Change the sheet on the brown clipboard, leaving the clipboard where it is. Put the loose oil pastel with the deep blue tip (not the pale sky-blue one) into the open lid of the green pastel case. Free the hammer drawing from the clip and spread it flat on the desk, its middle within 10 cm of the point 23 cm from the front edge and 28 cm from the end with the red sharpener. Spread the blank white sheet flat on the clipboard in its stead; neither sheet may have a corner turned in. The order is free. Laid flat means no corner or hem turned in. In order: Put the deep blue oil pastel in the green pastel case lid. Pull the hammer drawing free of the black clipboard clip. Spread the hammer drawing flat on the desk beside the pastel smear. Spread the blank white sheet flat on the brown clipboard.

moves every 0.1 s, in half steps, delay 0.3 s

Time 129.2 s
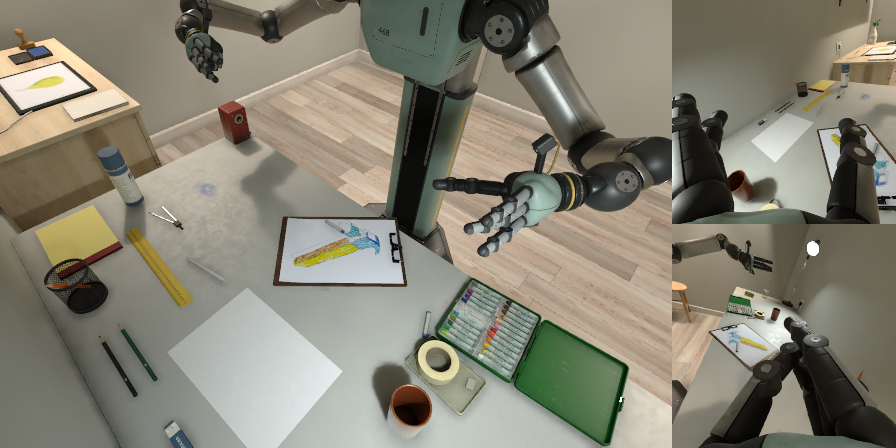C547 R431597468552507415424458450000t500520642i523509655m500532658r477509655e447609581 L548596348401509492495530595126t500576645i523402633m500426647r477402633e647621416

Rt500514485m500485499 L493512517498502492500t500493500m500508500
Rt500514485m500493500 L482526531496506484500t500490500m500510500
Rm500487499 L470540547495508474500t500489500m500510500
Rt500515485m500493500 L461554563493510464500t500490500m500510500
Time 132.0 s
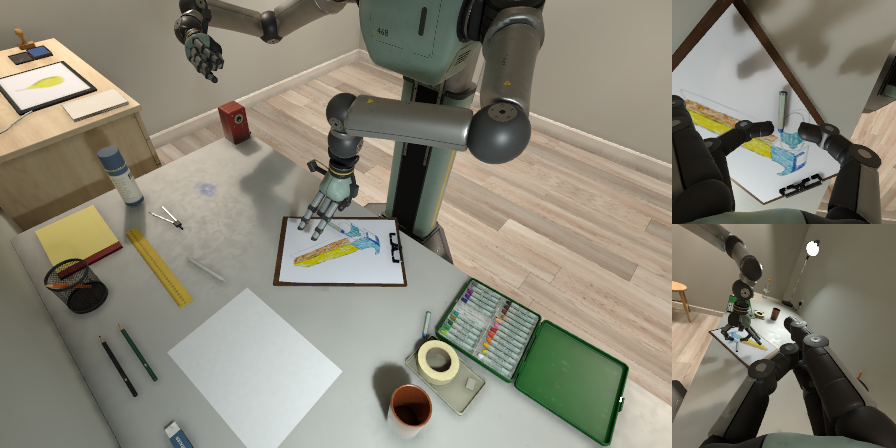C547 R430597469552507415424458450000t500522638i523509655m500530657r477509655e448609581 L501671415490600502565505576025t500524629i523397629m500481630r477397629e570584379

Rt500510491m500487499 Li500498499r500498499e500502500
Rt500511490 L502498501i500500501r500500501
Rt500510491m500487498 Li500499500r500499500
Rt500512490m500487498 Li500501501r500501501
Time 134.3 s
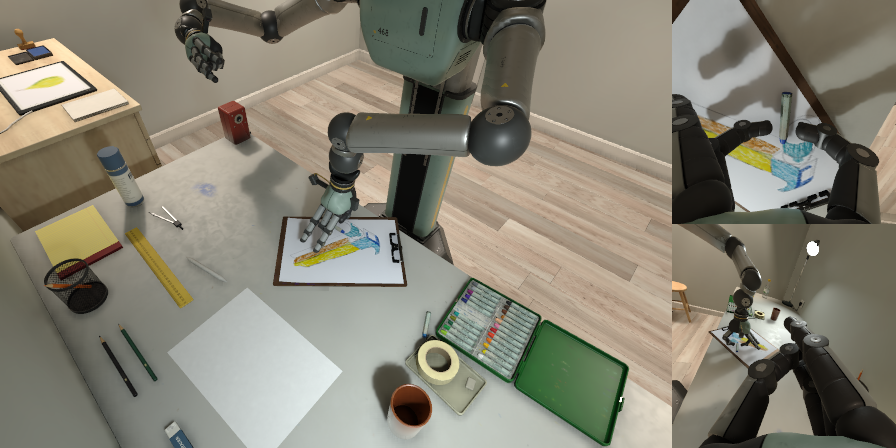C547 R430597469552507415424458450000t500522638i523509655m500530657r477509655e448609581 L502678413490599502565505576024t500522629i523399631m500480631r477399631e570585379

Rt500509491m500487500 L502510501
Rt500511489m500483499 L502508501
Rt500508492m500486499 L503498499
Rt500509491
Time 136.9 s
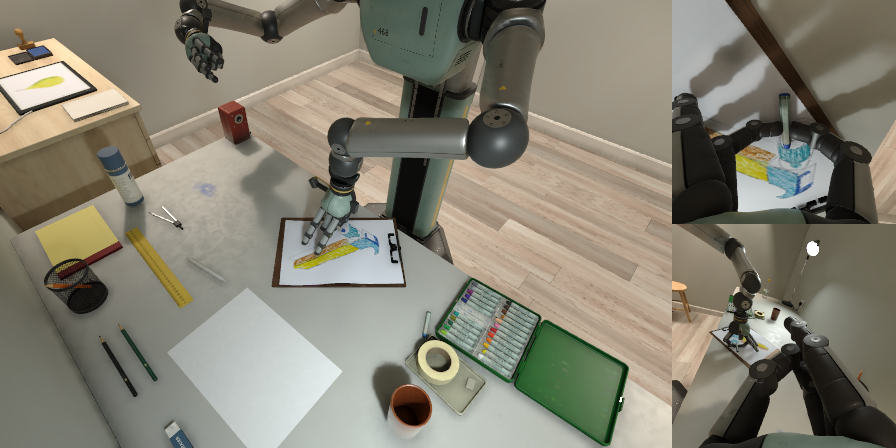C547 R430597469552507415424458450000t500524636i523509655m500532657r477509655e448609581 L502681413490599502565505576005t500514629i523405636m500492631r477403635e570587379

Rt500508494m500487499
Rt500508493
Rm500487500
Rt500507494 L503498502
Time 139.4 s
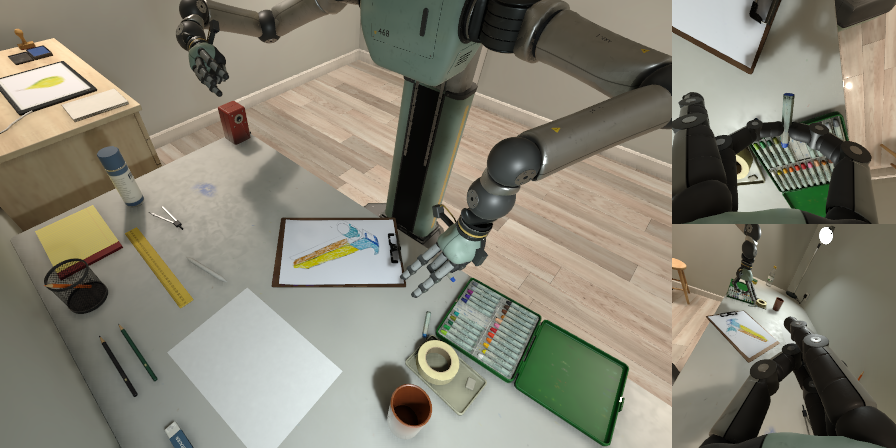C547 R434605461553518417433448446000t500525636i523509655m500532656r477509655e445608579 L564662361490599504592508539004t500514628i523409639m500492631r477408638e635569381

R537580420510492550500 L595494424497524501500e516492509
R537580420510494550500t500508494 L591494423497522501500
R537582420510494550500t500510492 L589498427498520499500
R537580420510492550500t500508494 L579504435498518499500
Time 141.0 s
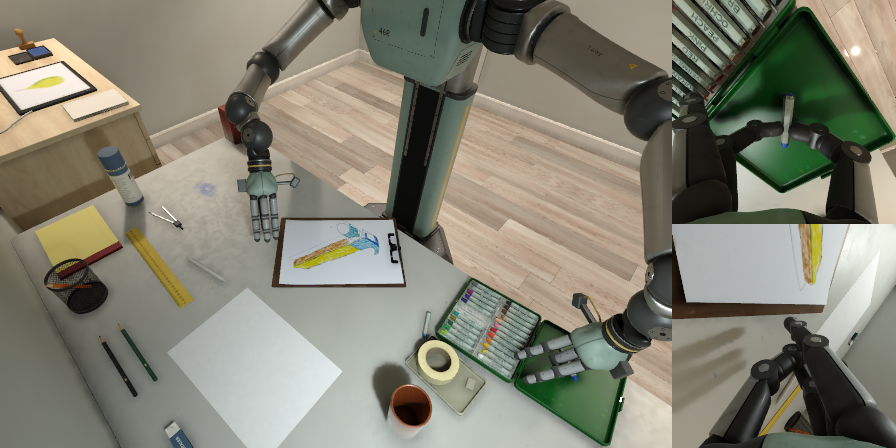C547 R458671402507577437525437426000t500525636i523509655m500533656r477509655e447620523 L616678317491599505599509506004t500514628i523408638m500492631r477408638e633574381

Rt500506495
Rt500508494m500483497
Rt500506496m500486498
Rt500506495m500487499
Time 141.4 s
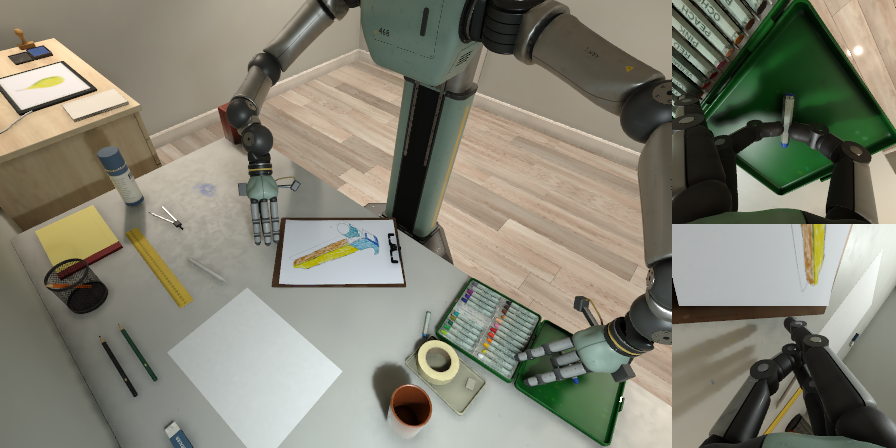C547 R458672401507577436525437427000t500525636i523509655m500532656r477509655e448621523 L617679317489599505599510506004t500514628i523406636m500492631r477408638e632575380

R500496504t500507494
Rt500505495
Rt500505495
hold
hold
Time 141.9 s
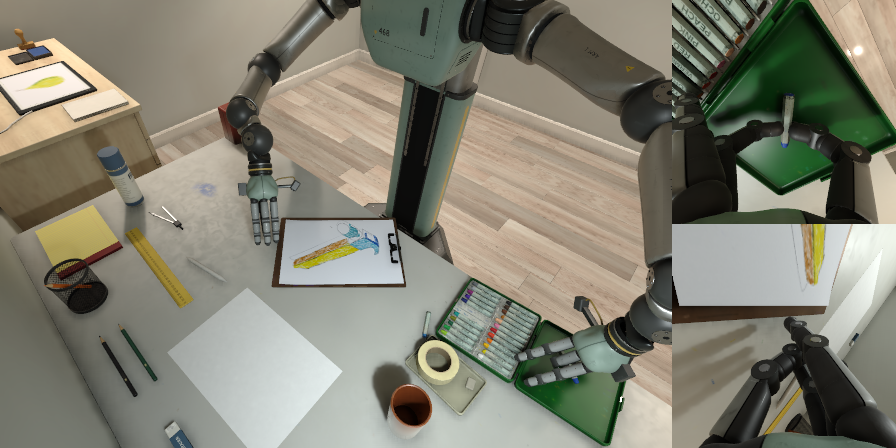C547 R458672401507577436524437427000t500525636i523509655m500533656r477509655e447621523 L617679317489599505599510506004t500514628i523406636m500492631r477408638e632575380

L501500503
L501506503499500497500
L501510503
L501496503500500500500
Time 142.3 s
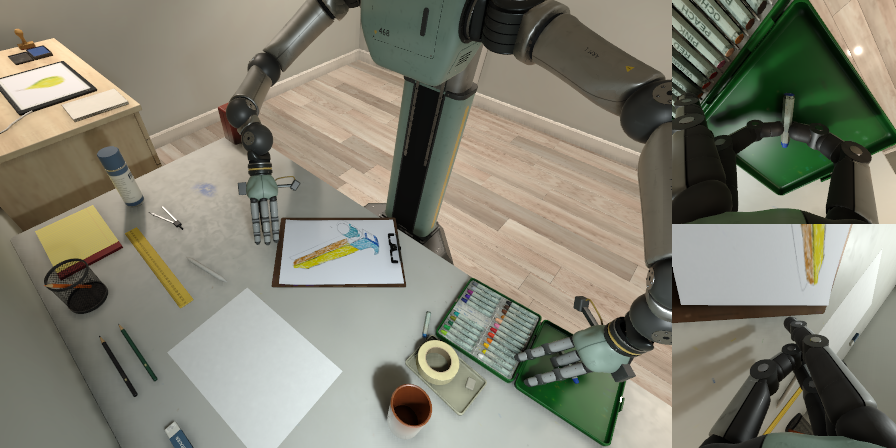C547 R458672401507577436524437427000t500525636i523509655m500532656r477509655e447620523 L617679317489599505599510506004t500514628i523406636m500492631r477408638e632575380

L499494502499500497500
Rt500506496m500486498
hold
hold
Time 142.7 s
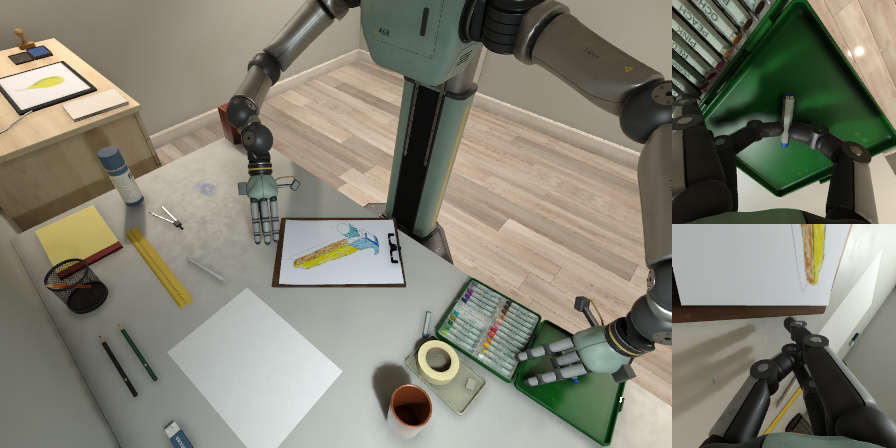C547 R458672401507577436524437427000t500525636i523509655m500532656r477509655e447620523 L617679317489599505599511506004t500514628i523405636m500492631r477408638e632575380

Rt500506495m500487499
Rt500505495
Rm500486500 L502500504499500502500
Rt500505495m500486500 L503502502499500506500
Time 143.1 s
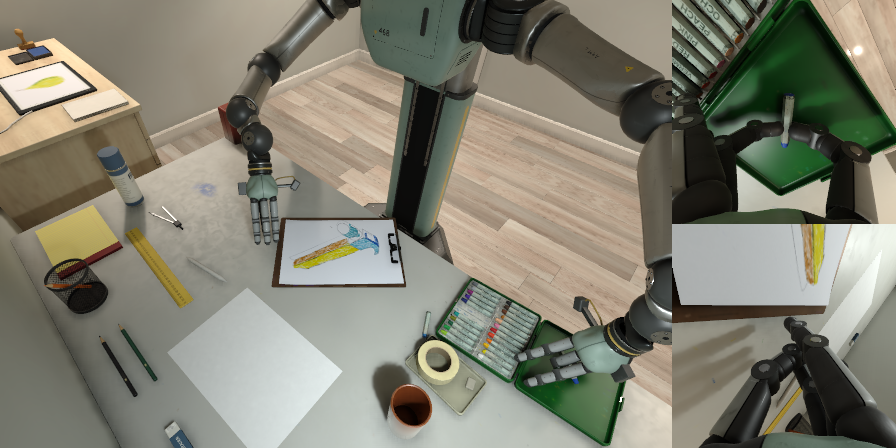C547 R458672401507577436524437427000t500525636i523509655m500532656r477509655e447620523 L617679317490599505599510506004t500514628i523405636m500492631r477408638e631575380

Rt500505494 L506504501499500509500
Rt500506494 L506504501499500509500
Rm500483498 L503502502499500506500
Rm500487499
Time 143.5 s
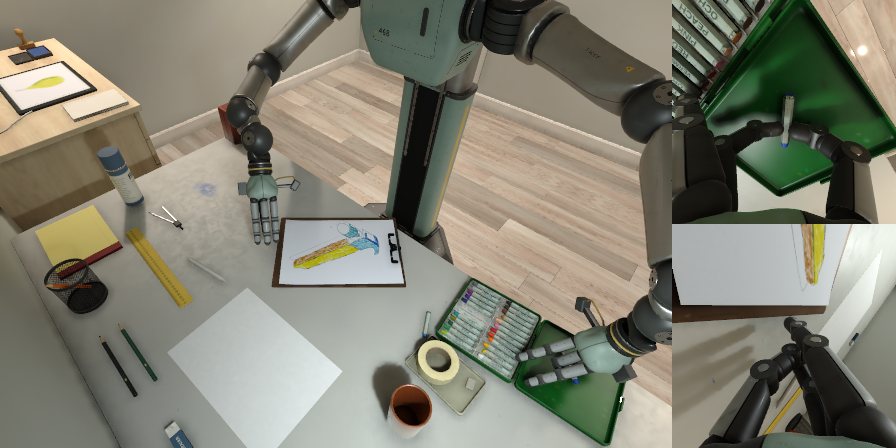C547 R458672401507577436524437427000t500524637i523509655m500533657r477509655e447620523 L617680317486599505599514506004t500514628i523405636m500492631r477408638e632575381

Rt500509493m500487498
Rt500508494m500487498
Rt500509493m500484497 L501498503
Rt500506495m500487498
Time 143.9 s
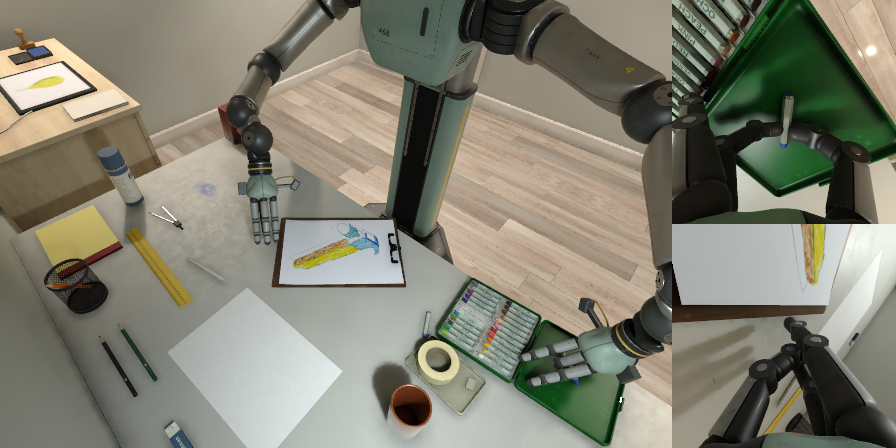C547 R458672401507577436524437427000t500524636i523509655m500532656r477509655e447620523 L618680316482598504598518506004t500513628i523408638m500492630r477408638e633576381

Rm500487499
Rt500507493
Rt500509491
Rt500507494
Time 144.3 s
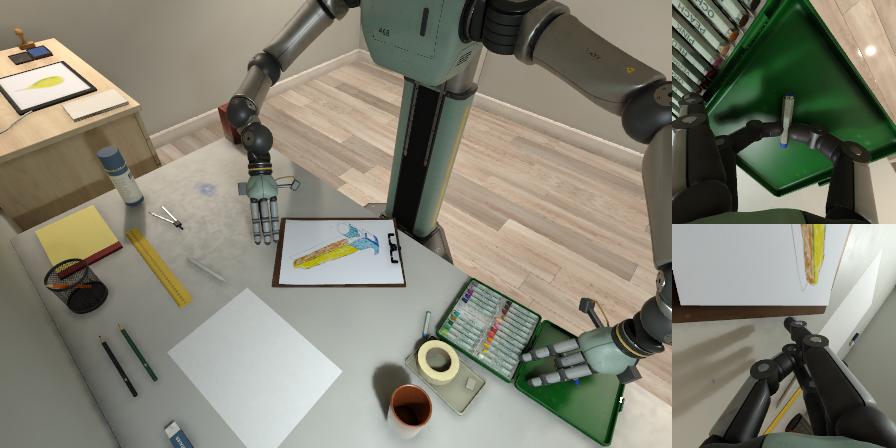C547 R458672401507577436524437427000t500525636i523509655m500532656r477509655e447621523 L618680316482598504598517506004t500513628i523409638m500492630r477408638e633576381

hold
Rt500506495
hold
Lt500499500m500503499
Rt500506495 Lt500499500m500501500
Rt500506496 L501498503t500501500m500499500
Rt500507494m500486498
Rt500507495 Lt500502500m500499500
Rt500506495 Lt500502500m500499500
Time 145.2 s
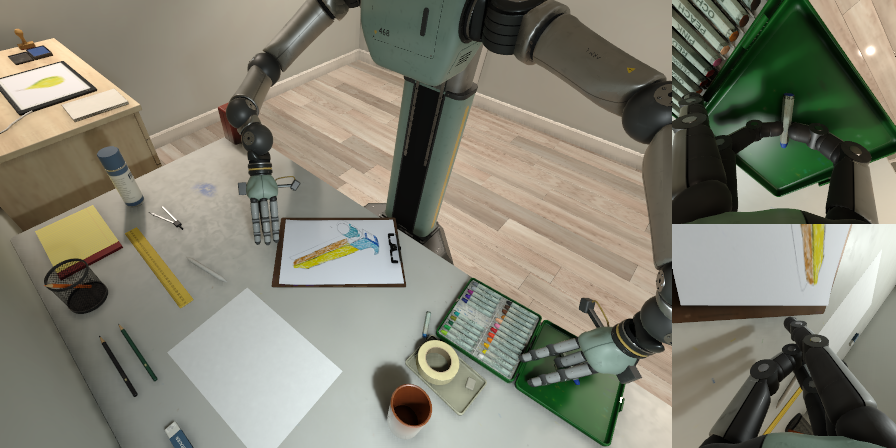C547 R458672401507577436524437427000t500525636i523509655m500533656r477509655e447620523 L618680316482598504598517506004t500513628i523409638m500492631r477408638e633575381

Rt500506495m500486499 Lt500506500m500495500
Rt500506494 Lt500511501i500495496m500488500r500495496
Rm500486500 Lt500512502i500493495m500489500
Lt500512502m500493500
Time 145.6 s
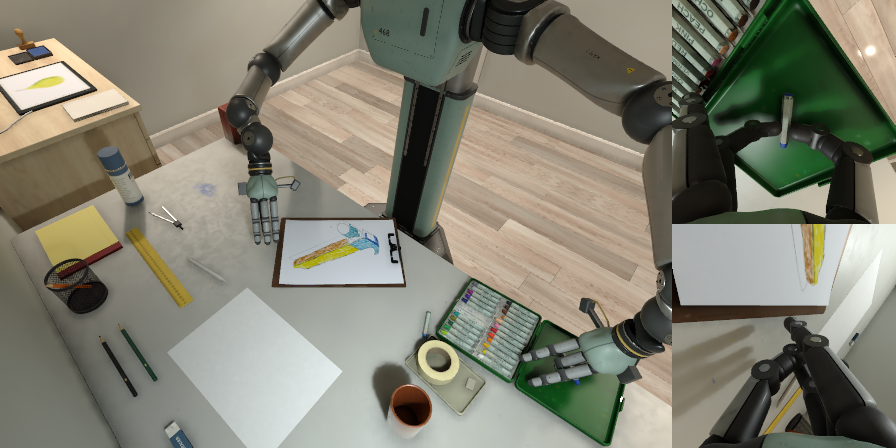C547 R458672401507577436524437427000t500526636i523509655m500533655r477509655e447620523 L618680316482598504598517506007t500515628i523409638m500490631r477408638e633575381

Lt500510502i500493494m500498500r500496497
Rm500482498 Lr500496497
Rm500485498 Lr500496497
Rt500506495m500482497 L501500503t500504502r500496496
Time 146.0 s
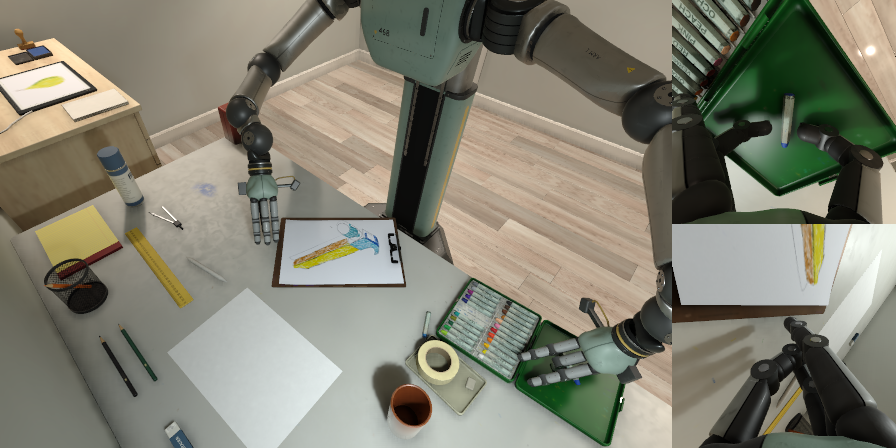C547 R458672401507577436524437427000t500525636i523509655m500533656r477509655e447620523 L618680316482598504598517506027t500524628i523403634m500480631r477407637e633575381

Rm500487498 Lt500502503i500496496r500496496
Rm500487499 L501502503
Rt500506494 L501500503t500500503r500492493
Rt500507494 L500492504
Rt500506495 L500478504t500500503r500493494
Rt500506495 L500462504t500499501r500498498
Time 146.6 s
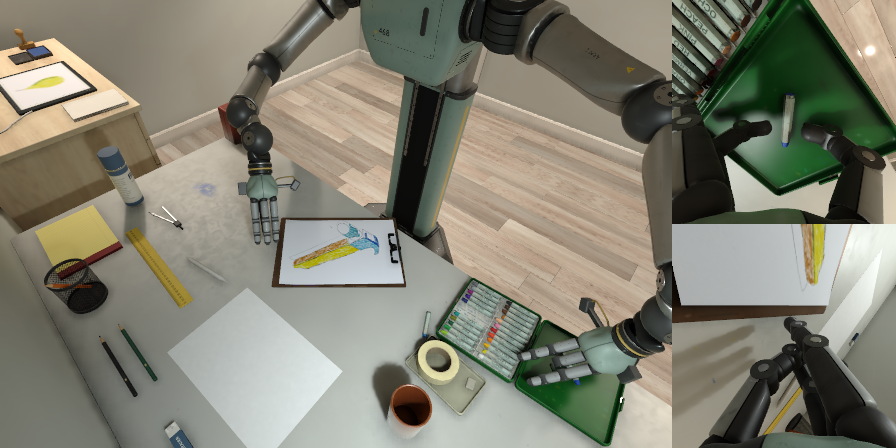C547 R458672401507577436524437427000t500525636i523509655m500532656r477509655e447620523 L618679316483598504598517506030t500527628i523401633m500480631r477404635e633575381

Rt500507494 L492444509499500502500t500496499
Rt500506495 L481434521500500504500t500495498
L466432538499498506500
Rt500507494 L450436554498498511500t500497499
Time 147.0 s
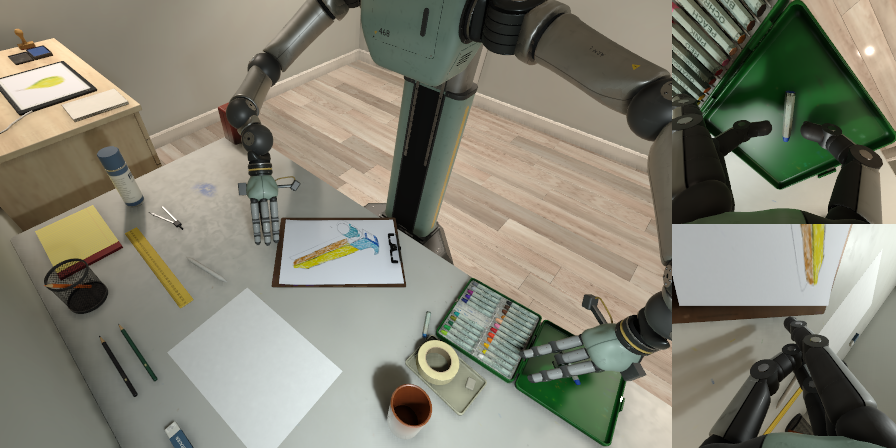C547 R458672401507577436524437427000t500525636i523509655m500533656r477509655e447621523 L618675316483598504598517506030t500527631i523402633m500480631r477397629e635573382

Rt500509492 L435446568497498512500
Rt500507495 L424464578498498515500
Rt500507495m500486498 L417480583498498515500
Rt500505496 L413492586498498515500
